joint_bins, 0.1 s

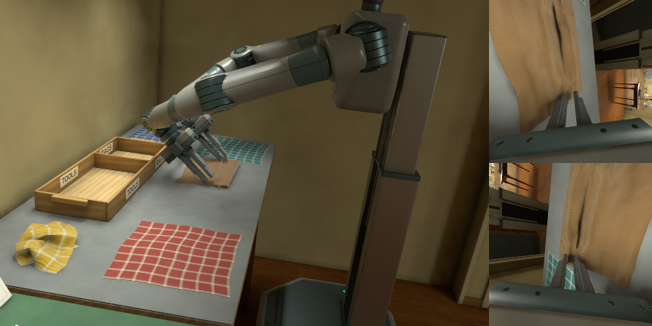R joints 72 16 -110 59 120 -95 -50, 501 -132 29, -74 0 -67, 67 -1 -74, 17. L joints 69 12 -103 54 115 -100 -49, 509 104 28, -74 0 -67, -67 1 74, 17. Torso joints 801. Base. Camera 254 1526 604, 9 -94 -34, -99 -13 10

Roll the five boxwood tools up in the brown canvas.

128 127 128 126 128 127 127 44 128 127 128 126 128 127 127 43 128 128 128 128
